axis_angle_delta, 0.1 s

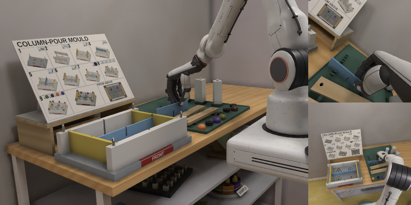R 612 -219 72, 11 0 -99, 99 2 11, 12, tips 21 49 176, 30 83 178, 5 83 177, -18 84 173, -39 86 155. Base. Camera -218 1007 426, 60 -77 -23, -79 -61 -4

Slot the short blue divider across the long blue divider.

position: 0.1 0.0 -0.4; rotation: -0.52 -0.68 -0.51 0.1; gripper: 1.2; thumb: 0.0 0.0 0.0; index: 0.0 0.0 0.0; middle: 0.0 0.0 0.0; ring: 0.0 0.0 0.0; little: 0.0 0.0 0.0
base: 0.0 0.0 0.0
